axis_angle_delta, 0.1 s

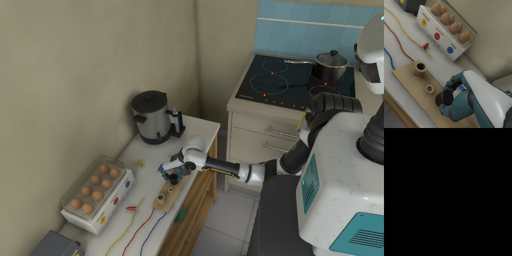R 492 -261 41, 0 0 -100, 100 7 0, 29, tips 15 25 124, 24 69 126, 6 69 125, -9 40 60, -21 40 54. Base. Camera 218 337 945, 20 -70 -69, -97 -22 -6

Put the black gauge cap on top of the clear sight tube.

position: 0.0 0.0 0.5; gripper: 1.4; thumb: 0.1 1.2 -0.2; index: -0.1 -0.6 -0.1; middle: 0.0 -0.6 -0.2; ring: 0.0 0.1 -0.3; little: 0.0 0.1 -0.2
base: 0.0 0.0 0.0
